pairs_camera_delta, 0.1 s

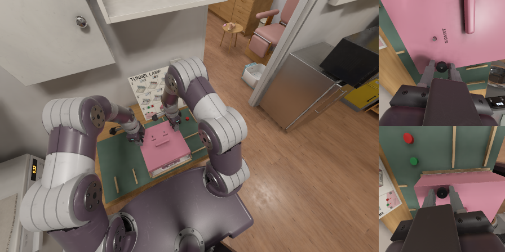R -87 2 823, 1 55 84, 56 69 -46, 36. L -266 78 775, 0 54 84, 5 84 -54, 36. Base. Camera 830, 0 -54 -84

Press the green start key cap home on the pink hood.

R: position x=+0 y=-3 z=-5 | L: position x=+0 y=-3 z=-4 rotation rx=+0.1 ry=+0.0 rz=-0.1 | base forward=+0 left=+0 turn_left=+0.0
